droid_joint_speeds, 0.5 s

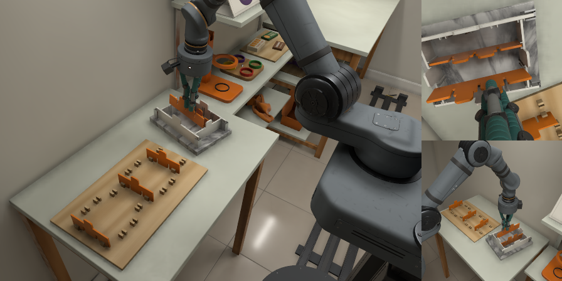R joints -4 16 39 101 -11 41 49, 612 -75 921, 7 -1 -100, -95 -31 -6, 8. Torso joints 795. Camera 139 644 1535, 36 -66 -66, -85 -53 7

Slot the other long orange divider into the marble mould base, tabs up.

[0.02, -0.03, 0.11, -0.11, -0.03, 0.10, -0.01, 1.00, 0.000]
